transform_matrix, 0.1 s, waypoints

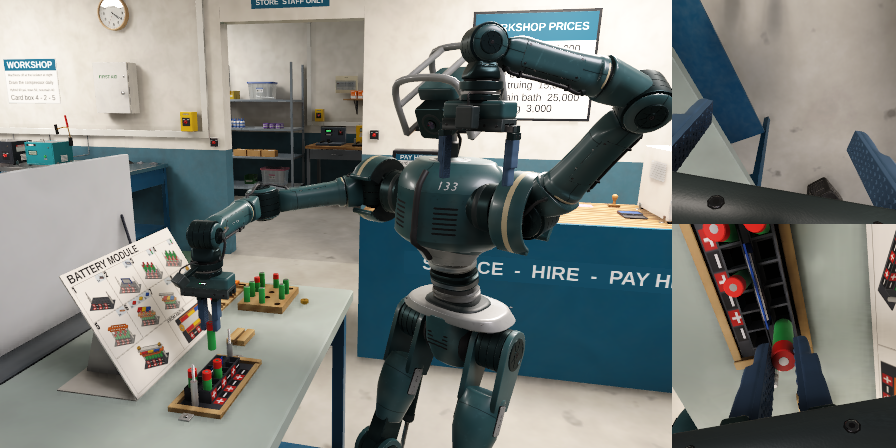R 569 -239 126, -1 -1 -100, 56 -83 0, 17. L 330 255 494, 0 0 -100, 0 100 0, 110. Base. Camera 1078 711 610, -67 -71 -23, -73 68 1
right matrix: 0.825 0.565 -0.013 0.569 0.565 -0.825 -0.006 -0.239 -0.014 -0.003 -1.000 0.126; gripper: 0.017
left matrix: -1.000 0.000 0.001 0.330 0.000 1.000 0.001 0.255 -0.001 0.001 -1.000 0.494; gripper: 0.110
base: 0.000 0.000 0.000

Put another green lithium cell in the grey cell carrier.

right matrix: 0.820 0.573 0.002 0.606 0.573 -0.820 0.002 -0.211 0.003 -0.001 -1.000 0.111; gripper: 0.000
left matrix: -1.000 0.000 0.000 0.330 0.000 1.000 0.000 0.255 0.000 0.000 -1.000 0.494
base: 0.001 0.000 -0.001
